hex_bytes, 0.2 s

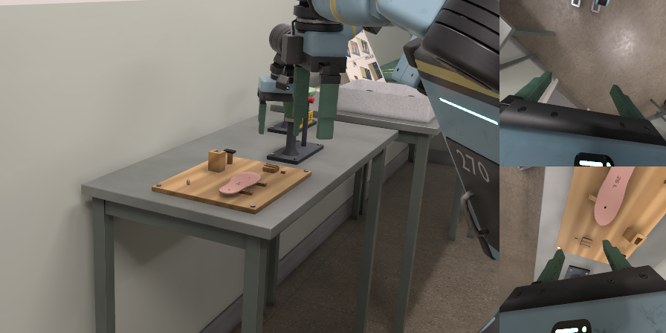R 86 361 1482, -4 100 7, -99 -3 -13, 72. L 95 196 871, 0 100 0, 20 0 -98, 110. Base. Camera 478, 1 29 96, 100 -5 0

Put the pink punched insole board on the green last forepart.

98597D88882E82FA20589800800800800800800000800800800
